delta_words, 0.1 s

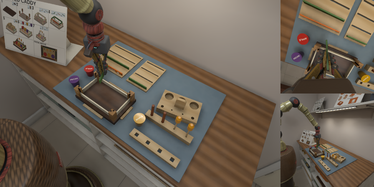R -154 575 570, 1 100 0, 98 -1 -19, 5. Base. Camera 695, 2 79 61, 100 -3 0

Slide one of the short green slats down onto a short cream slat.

R left 40 up 1 near 11 cw 14 tipleft 1 close 5 B500500500
